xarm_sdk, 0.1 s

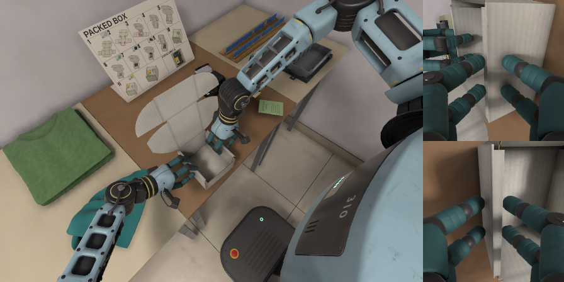R 423 -55 72, 2 23 -97, 7 97 23, 17, tips 19 -16 131, 19 17 131, -19 17 131, -19 -17 131. L 434 77 84, -8 -86 -50, 4 50 -87, 16, tips 19 16 131, 19 -16 131, -19 -16 131, -19 16 131. Base. Camera 209 185 654, 37 -35 -86, -72 -70 -2
right.set_servo_cartesian([422.8, -54.8, 71.7, 166.9, 0.2, 175.5])
right.set_gripper_position(131)
right.move_thumb(18.6, -16.3, 130.9)
right.move_index(18.6, 17.1, 130.6)
right.move_middle(-18.6, 16.5, 130.9)
right.move_ring(-18.6, -17.2, 130.6)
left.set_servo_cartesian([433.9, 76.7, 84.2, -119.9, 0.0, 174.9])
left.set_gripper_position(120)
left.move_thumb(18.7, 16.0, 131.3)
left.move_index(18.6, -16.0, 131.1)
left.move_middle(-18.6, -16.0, 131.1)
left.move_ring(-18.6, 16.2, 131.3)
base.move(0.0, 0.0, 0.0)

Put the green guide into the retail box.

right.set_servo_cartesian([422.6, -56.5, 81.8, 155.5, 0.0, 175.5])
right.set_gripper_position(55)
right.move_thumb(18.6, -10.3, 128.9)
right.move_index(18.6, 9.1, 127.6)
right.move_middle(-18.6, 7.6, 127.9)
right.move_ring(-18.6, -9.2, 127.6)
left.set_servo_cartesian([433.9, 75.6, 81.7, -120.4, -0.2, 174.9])
left.set_gripper_position(6)
left.move_thumb(18.7, 16.6, 131.5)
left.move_index(18.6, -10.2, 130.1)
left.move_middle(-18.6, -11.4, 130.0)
left.move_ring(-18.6, 16.2, 131.4)
base.move(-0.1, 0.0, 0.0)
